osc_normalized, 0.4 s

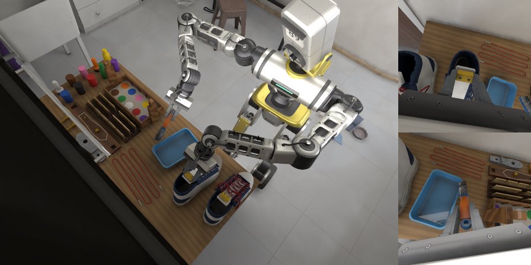R 404 -341 930, 58 -8 -81, 24 -93 27, 21. L 564 -93 962, 45 -5 -89, -11 -99 0, 35. Base. Camera 820 93 1859, -41 -27 -87, -62 78 5

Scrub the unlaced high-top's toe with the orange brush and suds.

[0.067, 0.252, 0.257, -0.427, 0.306, 0.553, 1.00, 0.000, 0.000, 0.000, 0.000, 0.000, 0.000, 1.00, 0.000, 0.000, 0.000]
